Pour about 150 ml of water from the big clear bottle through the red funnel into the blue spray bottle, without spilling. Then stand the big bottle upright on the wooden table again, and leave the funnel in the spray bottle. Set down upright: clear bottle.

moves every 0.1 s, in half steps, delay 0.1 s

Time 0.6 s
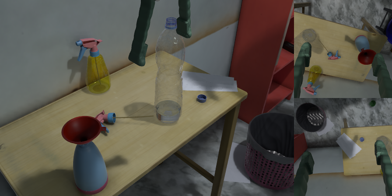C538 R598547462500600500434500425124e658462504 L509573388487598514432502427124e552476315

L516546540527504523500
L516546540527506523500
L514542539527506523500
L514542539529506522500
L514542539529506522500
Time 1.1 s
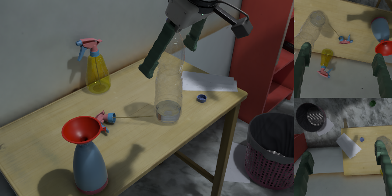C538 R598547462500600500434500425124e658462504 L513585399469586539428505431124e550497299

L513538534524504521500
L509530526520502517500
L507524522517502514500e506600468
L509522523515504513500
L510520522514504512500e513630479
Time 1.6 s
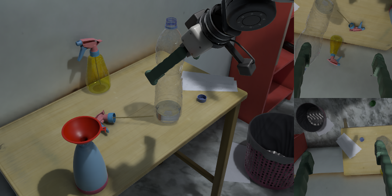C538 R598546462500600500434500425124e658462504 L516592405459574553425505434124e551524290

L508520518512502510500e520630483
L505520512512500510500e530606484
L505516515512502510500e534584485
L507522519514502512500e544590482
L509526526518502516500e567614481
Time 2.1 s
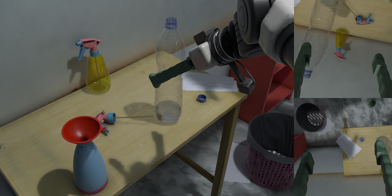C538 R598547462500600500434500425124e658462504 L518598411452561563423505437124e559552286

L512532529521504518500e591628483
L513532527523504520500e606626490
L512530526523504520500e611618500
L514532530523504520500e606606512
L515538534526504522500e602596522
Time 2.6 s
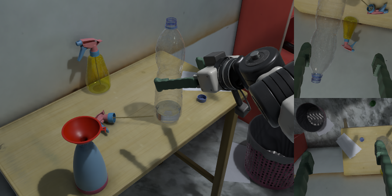C538 R598546462500600500434500425124e658462504 L521607418447541574420504440124e584583285

L516540537527504523500e605594535
L517540536527504523500e598586545
L517536533525504524500e580568545
L515532529520502520500
L512526526517502514500
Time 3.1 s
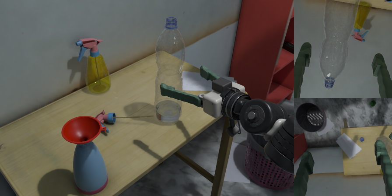C538 R598547462500600500434500425124e658462504 L525617427444512582418501443124e606603296

L509522521513504509500
L507514511509502508500
L503506505
hold
hold
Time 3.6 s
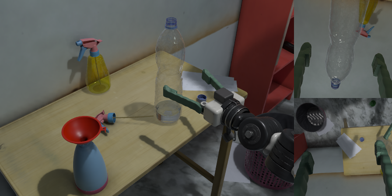C538 R598547462500600500434500425124e658462504 L527620430444503583417500444124e610607301

hold
L487498521500500500489
L475498542500500500477
L467500554
L465502557498500499475
L467500551
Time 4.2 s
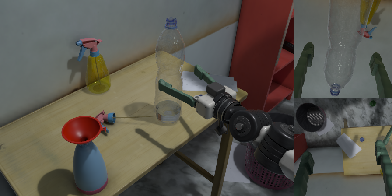C538 R598547462500600500434500425124e658462503 L521620439444503583417500444101e604612311

L473500540500502500497
L482500527
L487502518
hold
hold
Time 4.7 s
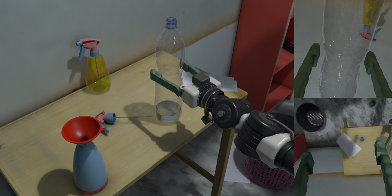C538 R598547462500600500434500425124e658462503 L515620447445503583417500445092e599615318

L500498500500500500469
hold
L500500500
hold
hold
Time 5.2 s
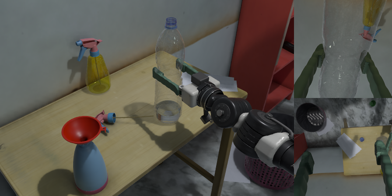C538 R598547462500600500434500425124e658462504 L515620447445503583417500445068e599615318

hold
hold
hold
L500486500
L500470497500500497500
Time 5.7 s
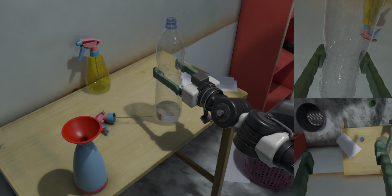C538 R598547462500600500434500425124e658462504 L515618447445503583417500445066e599615317

L495456488505500491500
L491454479510500488500
L486462470516500482500
L481472460518500476500
L482482456519500472500
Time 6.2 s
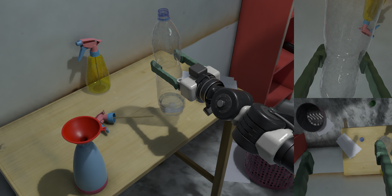C538 R598547462500600500434500425124e658462504 L512609441445503584418519446065e597611311

L482488456519500472500
L483492459519498472500
L481496460519498472500
L483502462519500472500
L484504460519500472500
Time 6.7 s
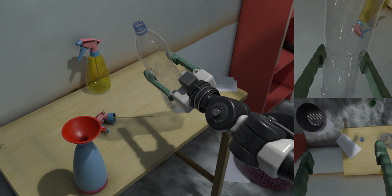C538 R598547462500600500434500425124e658462504 L508608429446503584427550452065e597606304

L483506459519498472500
L483506462519498472500
L484506463519498472500e503488481
L484504463520500470500e502488483
L485506466520500470500
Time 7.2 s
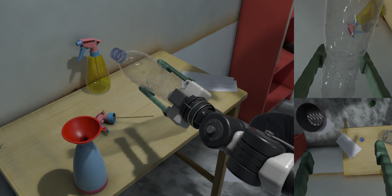C538 R598547462500600500434500425124e658462504 L503610418447502585447578465065e599603299

L486506470519500472500
L488506474518498470500
L490504478518498470500
L493504484518498473500
L495504485518500476500
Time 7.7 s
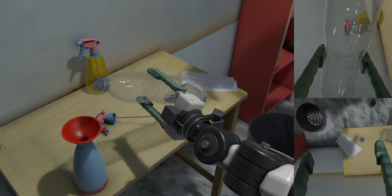C538 R598547462500600500434500425124e658462504 L500611412447502585468592478065e601603298

L495502488515500479500
L495502490511500481500
L498502493509500484500
L498502493508500488500
L497500495508500491500
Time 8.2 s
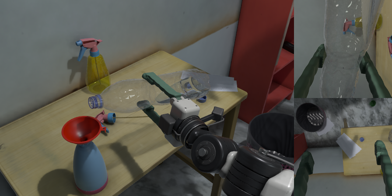C538 R598547462500600500434500425124e658462503 L499612409447501585483598488065e602604298

L497500497507500492500
hold
hold
L500498500501500496500
L501498498502500494500
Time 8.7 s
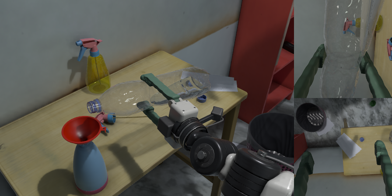C538 R598547462500600500434500425124e658462503 L499612409447501585486599491065e603604299

L500500497504500493500
L498500499505500494500
L497500500507500492500
L498500499506500490500
L498498499506500490500
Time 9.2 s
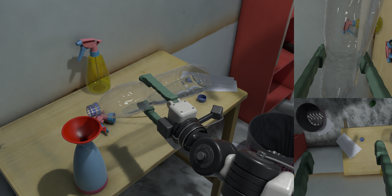C538 R598547462500600500434500425124e658462503 L499612408447500585493600495065e603605299

L498496499506500490500
L498494499506500490500
L498494499508500491500
L498494499508500491500
L498494499505500491500
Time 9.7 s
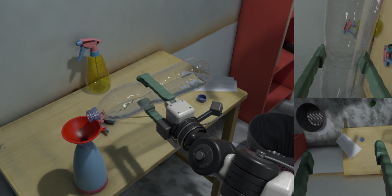C538 R598547462500600500434500425124e658462503 L498611408447500585501600501065e603605300

L498492499505500491500
L498492499505500494500
L500494500504500495500
L500494500502500494500
L500494500502500494500
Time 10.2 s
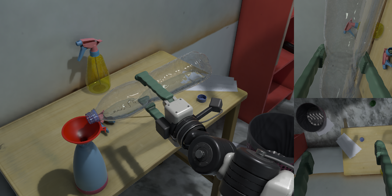C538 R598547462500600500434500425124e658462503 L498609408447500585508600505065e603605300

L498496499503500497500
L498496499
L500496500501500498500
L500496500
L500496500501500498500
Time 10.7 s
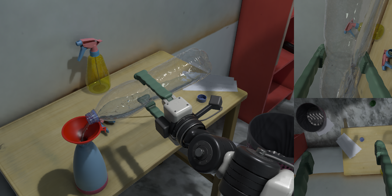C538 R598547462500600500434500425124e658462503 L498608408447500585510599506065e603605300

L500496500501500498500
L500496500501500498500
hold
hold
L500498500
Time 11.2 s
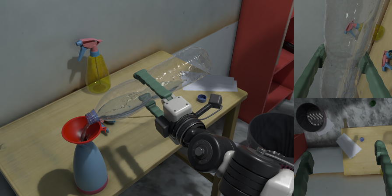C538 R598547462500600500434500425124e658462503 L498608408447500585511599507065e603605300

hold
L500498500500500500500
hold
L500498500
hold
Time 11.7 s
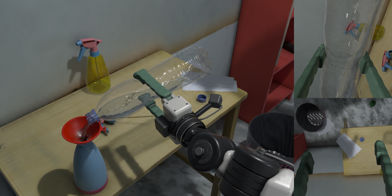C538 R598547462500600500434500425124e658462503 L498608408447500585511599507065e603605300

L500498500501500498500
hold
L500498500
hold
hold
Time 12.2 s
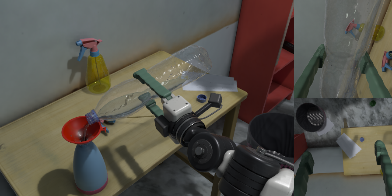C538 R598547462500600500434500425124e658462503 L497608408447499585512599508065e603605300

L500498497
hold
L500498500
hold
L500498500501500498500
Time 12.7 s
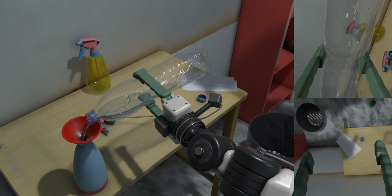C538 R598547462500600500434500425124e658462503 L497607408447499585512599508065e603605300

L500498500
hold
hold
L500498500
hold
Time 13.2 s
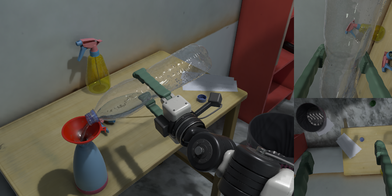C538 R598547462500600500434500425124e658462503 L497607408447499585513599509065e603605300

L500498500500500500500
hold
L500498500501500498500
hold
L500498500
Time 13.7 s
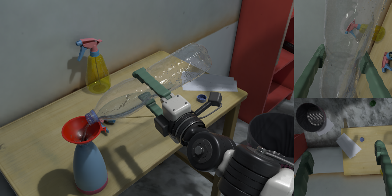C538 R598547462500600500434500425124e658462503 L497607408447499585514599509065e603605300

hold
L500498500
L500498500501500498500
L500496500
hold
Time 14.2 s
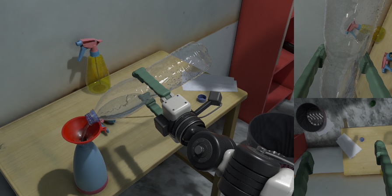C538 R598547462500600500434500425124e658462503 L497606407447499585515598510065e603605300

hold
L498498499500500497500
hold
L500498500500500500500
hold
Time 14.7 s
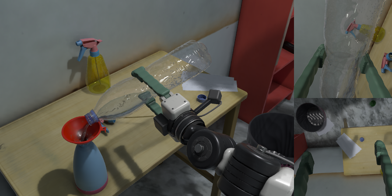C538 R598547462500600500434500425124e658462503 L497606407447500585516598510065e603605300

hold
hold
L500498500501500498500
L498496499
L498496499501500498500
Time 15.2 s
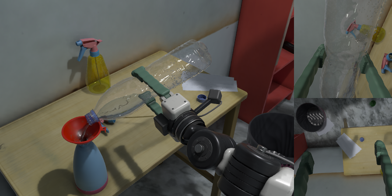C538 R598547462500600500434500425124e658462503 L497605407447499585517598511065e603605300

hold
L500498500
L500496500501500498500
hold
hold
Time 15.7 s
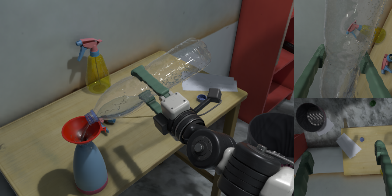C538 R598547462500600500434500425124e658462503 L497605407447499585518598512065e602605300

L500498500
L498498499501500498500
L498498499
L500498500
L500496500500500500500
